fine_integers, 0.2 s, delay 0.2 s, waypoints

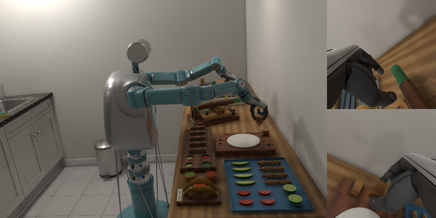R 689 -285 150, 7 17 -98, 92 -40 -1, 16, tips 15 25 124, 15 68 125, 6 44 63. L 680 192 188, -4 18 -98, -99 -16 1, 29, tips 15 -17 124, 15 -77 125, 6 -43 74. Base. Camera 131 -1696 734, 4 95 -31, 99 -8 -11
68949,-28519,15046,-25353,-16567,-2231,1612,1478,2536,12403,1513,6849,12508,621,4447,6287,68000,19198,18761,-23041,19629,2247,2863,1521,-1656,12417,1504,-7699,12537,604,-4340,7413,0,0,0

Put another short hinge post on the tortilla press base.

69896,-36403,10652,-24045,-18354,-2103,99,1698,4317,11911,1804,4988,12021,623,4455,6287,67962,19200,18806,-23033,19660,2100,2946,1527,-1657,12418,1506,-7646,12533,604,-4345,7430,-9,40,8
